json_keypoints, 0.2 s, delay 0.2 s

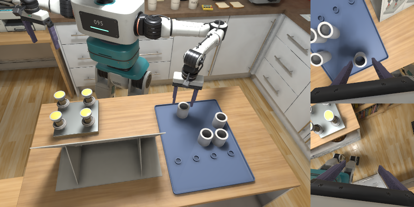R 259 -259 232, 0 0 -100, 0 -100 0, 128. L 248 482 95, 1 -1 -100, 21 -98 1, 75. Base. Camera 928 560 837, -63 -20 -75, -35 93 5
{"right": {"points": [259.2, -259.2, 352.3, 259.2, -185.0, 232.4, 259.2, -333.0, 232.2]}, "left": {"points": [247.4, 483.2, 215.1, 257.9, 435.9, 95.5, 238.2, 528.9, 94.7]}, "base": [0.0, 0.0, 0.000]}

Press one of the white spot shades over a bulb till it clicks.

{"right": {"points": [259.4, -259.3, 352.1, 259.3, -185.2, 232.2, 259.3, -333.2, 232.1]}, "left": {"points": [246.0, 490.8, 209.6, 255.6, 444.4, 89.6, 236.0, 537.5, 89.7]}}
